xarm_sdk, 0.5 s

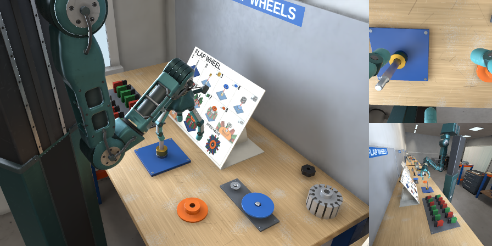R 168 279 153, 0 2 -100, 42 -91 -2, 112, tips 0 -65 153, 56 32 153, -55 32 153. Base. Camera 529 -500 765, -33 76 -56, 91 41 0
arm.set_servo_cartesian([168.5, 279.0, 152.9, -179.0, -0.6, 24.9])
arm.set_gripper_position(645)
arm.move_thumb(0.0, -64.6, 152.6)
arm.move_index(56.0, 32.3, 152.8)
arm.move_middle(-55.4, 32.0, 152.6)
base.move(0.0, 0.0, 0.0)

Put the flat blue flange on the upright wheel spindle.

arm.set_servo_cartesian([307.3, 236.7, 152.0, -179.6, -0.2, 1.6])
arm.set_gripper_position(651)
arm.move_thumb(0.0, -64.3, 152.8)
arm.move_index(56.0, 32.5, 152.8)
arm.move_middle(-55.8, 32.0, 152.5)
base.move(0.2, 0.0, 0.0)
